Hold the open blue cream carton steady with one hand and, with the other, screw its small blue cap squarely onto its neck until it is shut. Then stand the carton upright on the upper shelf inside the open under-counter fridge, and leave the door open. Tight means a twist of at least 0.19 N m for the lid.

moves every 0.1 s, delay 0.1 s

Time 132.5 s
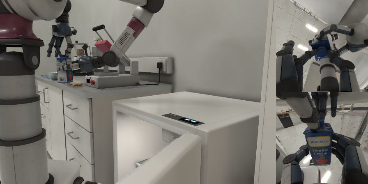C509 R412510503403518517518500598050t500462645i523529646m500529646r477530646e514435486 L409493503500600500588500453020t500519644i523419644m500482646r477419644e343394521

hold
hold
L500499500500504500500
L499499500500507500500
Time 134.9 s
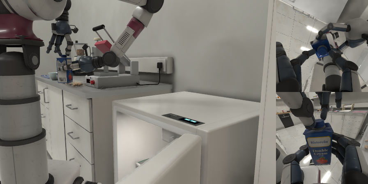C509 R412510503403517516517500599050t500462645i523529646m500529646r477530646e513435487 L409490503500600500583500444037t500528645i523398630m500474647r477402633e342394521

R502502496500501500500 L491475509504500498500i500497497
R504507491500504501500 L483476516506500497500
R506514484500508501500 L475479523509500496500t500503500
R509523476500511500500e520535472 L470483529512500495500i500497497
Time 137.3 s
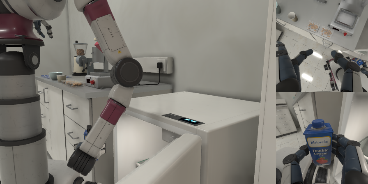C509 R452591458494516599600499506050t500462645i523529646m500529646r477530646e488513425 L373466539521585547584509446050t500535645i523400631m500467647r477398629e287389503

R535524492499520501500e471509482
R537519494499520500500e476507487
R539515497500520500500e481505492
R541511498500520501500e487504496
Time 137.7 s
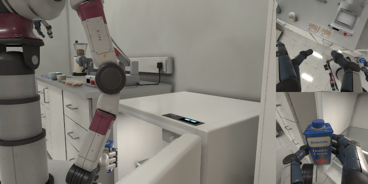C509 R470602453524516596597499475050t500462645i523529646m500529646r477530646e474518415 L373466539521585547584509446050t500535645i523400631m500467647r477398629e287389503

R542509499500520501500e491502499
R542508500500519501500
R540508501500519501500
R536506501500517501500
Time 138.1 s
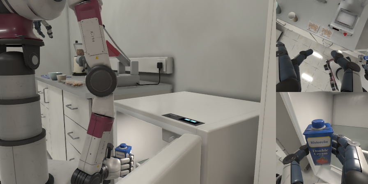C509 R488606451550516585587499450050t500462645i523529646m500529646r477530646e470519415 L373465539521585547584509446050t500535645i523400631m500467647r477398629e287389503

R530505501501514501500t500527493i500487496m500487497r500487496
R521504502501510501500
hold
hold
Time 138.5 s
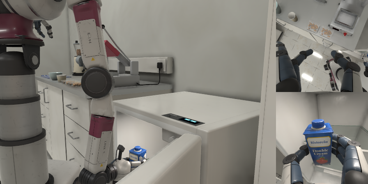C509 R499608450563516576577499436050t500462645i523529646m500529646r477530646e468519416 L373465539521585547584509446050t500535645i523400631m500467647r477398629e287389503

hold
hold
R500500501
hold
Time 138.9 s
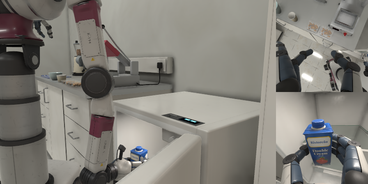C509 R500608451564516575576500435050t500462645i523529646m500529646r477530646e468519417 L373465539521585547584509446050t500535645i523400631m500467647r477398629e287389503

L500501500
hold
hold
hold
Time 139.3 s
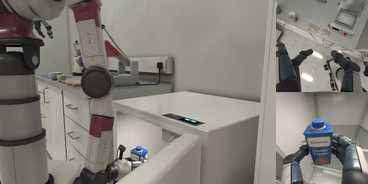C509 R500608451564516575576500435050t500462645i523529646m500529646r477530646e467519417 L373466539521585547584509446050t500535645i523400631m500467647r477398629e287389503

R500499500e505500499 L500499500
Re517501499 Le500501497
Re528503499 Le499505495
Re532505500 Le498509494
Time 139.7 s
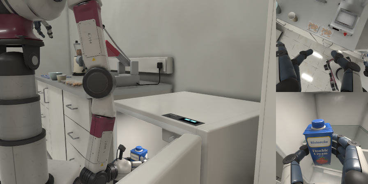C509 R500608451564516575576500435050t500462645i523529646m500529646r477530646e470519416 L373466539521585547584509446050t500535645i523400631m500467647r477398629e287389502

Re531506500 Le497511494
Re526506500 Le497511494
Re520506500 L499500500e498510495
R500500501e514505500 Le498508497
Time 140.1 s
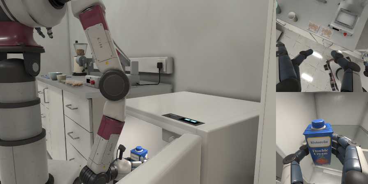C509 R500608451564517575576500435050t500462645i523529646m500529646r477530646e483522416 L374466539521585547584509446050t500535645i523400631m500467647r477398629e286393500

Re507504500
hold
hold
hold
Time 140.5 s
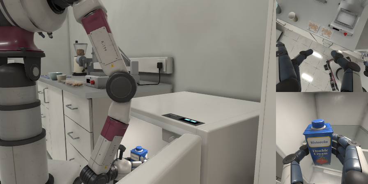C509 R500608451564517575576500435050t500462645i523529646m500529646r477530646e487523417 L373466539521585547584509446050t500535645i523400631m500467647r477398629e285396499

L500501500
hold
R502500501
R505500503500501500500
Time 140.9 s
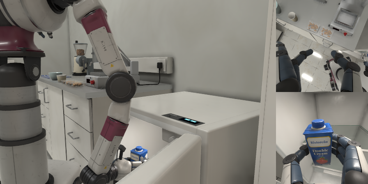C509 R500608451564516575576500435050t500462645i523529646m500529646r477530646e487523417 L373466539521585547584509446050t500535645i523400631m500467647r477398629e285396499

R510501507500503500500
R516502512500506500500
R523503517500507500500
R527504520500508500500
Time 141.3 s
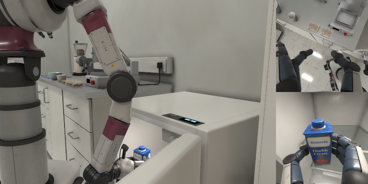C509 R505609455568516571572500431050t500462645i523529646m500529646r477530646e488523420 L373466539521585547584509446050t500535645i523400631m500467647r477398629e285396499

R529504521500509500500
R529504521500510500500
R529504521500510500500 L500500500
R529504522500509500500
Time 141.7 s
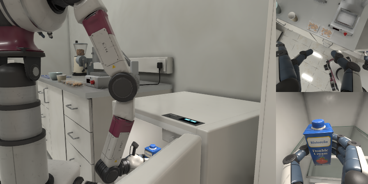C509 R516610463576516563564500423050t500462645i523529646m500529646r477530646e488523424 L373466539521585547584509446050t500535645i523400631m500467647r477398629e285396499

R528504520499509500500
R526505519499508500500
R519507515500506500500
R513507510500504500500
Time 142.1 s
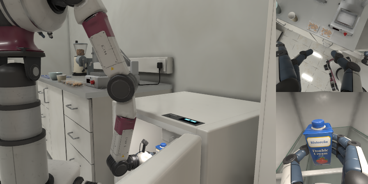C509 R529613472584516552553499415050t500462645i523529646m500529646r477530646e484525433 L373466539521585547584509446050t500535645i523400631m500467647r477398629e285395499

R507508505500503501500
R503507502
R499505500
hold
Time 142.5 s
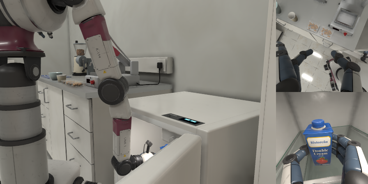C509 R532615474586516549550500413050t500462645i523529646m500529646r477530646e477527435 L373466539521585547584509446050t500535645i523400631m500467647r477398629e285396499

hold
hold
R499502500t500514498i500493499m500493499r500493499
Rt500501500i500499500m500499500r500500501
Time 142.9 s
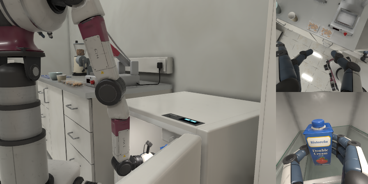C509 R532616474586516549550500413050t500462645i523529646m500529646r477530646e475528436 L373466539521585547584509446050t500535645i523400631m500467647r477398629e285396499

Rt500498500i500501500m500501500r500501500
Rt500497500i500503500m500503500r500502500
Rt500497500i500504500m500504500r500504500
Rt500493500i500511500m500511500r500511500
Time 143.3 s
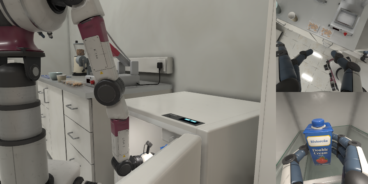C509 R532616474586516549550500413054t500460645i523531646m500532646r477532646e474528436 L373466539521585547584509446050t500535645i523400631m500467647r477398629e285396499

Rt500491500i500513500m500513500r500513500
Rt500494500i500511500
Rm500506500r500506500
hold
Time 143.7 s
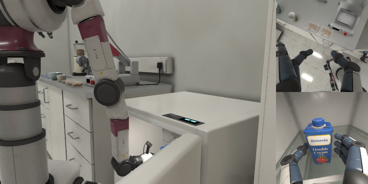C509 R532616474586517549550500413073t500453645i523543646m500543647r477543646e474528436 L373466539521585547584509446050t500535645i523400631m500467647r477398629e285396499

R499500499
R496499497
R490497494
R484495491
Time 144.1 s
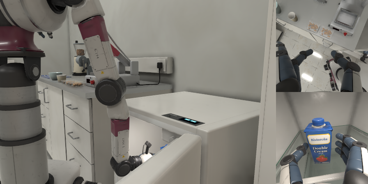C509 R531616473586517549550500413076t500452645i523546646m500546647r477546647e475528435 L373466539521585547584509446050t500535645i523400631m500467647r477398629e285396499

R479494488
R475493486500499499500
R472493483500497499500e507498483
R468494481500494500500
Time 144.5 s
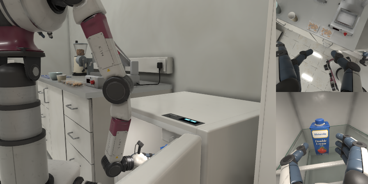C509 R519613467585517550551499414076t500452645i523546646m500546647r477546647e483525429 L373466539521585547584509446050t500535645i523400631m500467647r477398629e285396499

R466495478500491500500
R463496477501487499500
R461498476501485499500
R461498476500484500500
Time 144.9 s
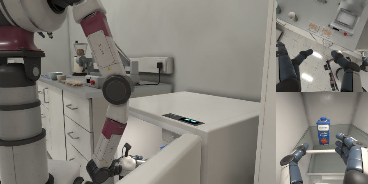C509 R506611459577516562563499422076t500452645i523546646m500546647r477546647e484525423 L373466539521585547584509446050t500535645i523400631m500467647r477398629e285396499

R465498479500485500500
R472499482501488500500
R481499488501492500500
R491500494500496500500
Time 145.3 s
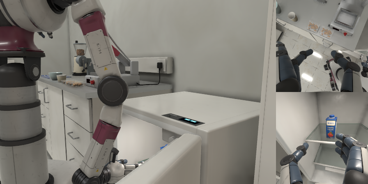C509 R491611450563516576577500436076t500452645i523546646m500546647r477546647e479526417 L373466539521585547584509446050t500535645i523400631m500467647r477398629e285396499

R498500499
hold
hold
hold
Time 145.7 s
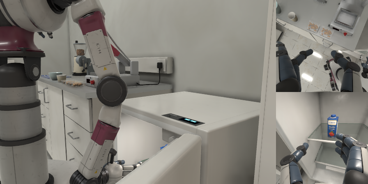C509 R491611450562517577578500437076t500452645i523546646m500546647r477546647e479526416 L373466539521585547584509446050t500535645i523400631m500467647r477398629e285396499

hold
hold
hold
hold
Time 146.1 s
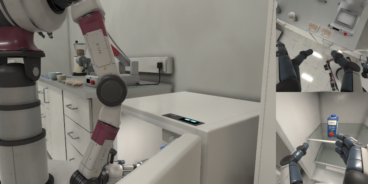C509 R491611450562517577578500437076t500452645i523546646m500546647r477546647e479526417 L373466539521585547584509446050t500535645i523400631m500467647r477398629e285396499

done
